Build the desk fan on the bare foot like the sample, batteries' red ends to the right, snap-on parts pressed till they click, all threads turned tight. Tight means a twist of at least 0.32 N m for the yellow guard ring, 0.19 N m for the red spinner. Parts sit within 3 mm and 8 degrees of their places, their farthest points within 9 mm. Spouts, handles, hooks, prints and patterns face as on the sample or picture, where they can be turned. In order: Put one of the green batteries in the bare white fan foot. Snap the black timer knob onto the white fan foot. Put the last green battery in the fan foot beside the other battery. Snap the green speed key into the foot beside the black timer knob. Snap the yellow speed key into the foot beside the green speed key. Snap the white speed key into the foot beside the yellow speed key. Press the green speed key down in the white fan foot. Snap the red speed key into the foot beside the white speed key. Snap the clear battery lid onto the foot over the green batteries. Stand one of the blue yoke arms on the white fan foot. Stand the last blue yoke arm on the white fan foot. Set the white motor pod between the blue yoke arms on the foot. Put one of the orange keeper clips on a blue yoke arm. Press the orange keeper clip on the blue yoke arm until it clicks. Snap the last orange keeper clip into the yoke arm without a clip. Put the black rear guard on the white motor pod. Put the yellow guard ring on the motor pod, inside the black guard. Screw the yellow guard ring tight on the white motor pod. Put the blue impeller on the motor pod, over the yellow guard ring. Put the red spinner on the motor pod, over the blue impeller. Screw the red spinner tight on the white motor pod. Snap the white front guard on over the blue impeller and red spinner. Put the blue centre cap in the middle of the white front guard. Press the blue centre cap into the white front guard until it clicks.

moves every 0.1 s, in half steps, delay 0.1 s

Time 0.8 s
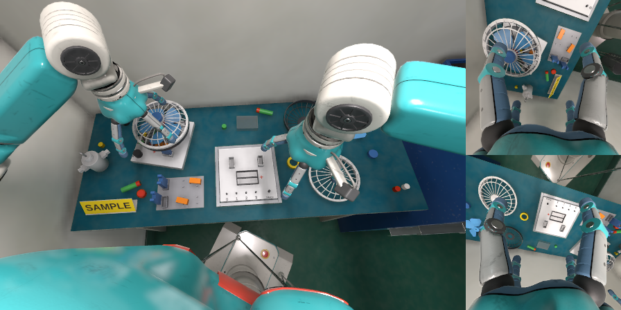C567 R533598288500600500411500546126t500427623i572500623m500572623r428500623e595537256 L451602311500600500588500453126t500573623i573500623m500427623r427500623e392576275

B500491451
L499498497 B500490466
B501488482
L496498498 B508487494
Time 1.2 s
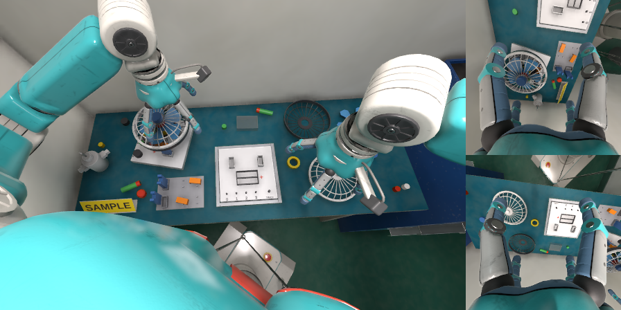C567 R543598285500600500418500557126t500427623i572500623m500572623r428500623e601537244 L464602318500600500582500443126t500573623i573500623m500427623r427500623e402576292

R496496498 B521487500
B536487514
B547489523
B552490523
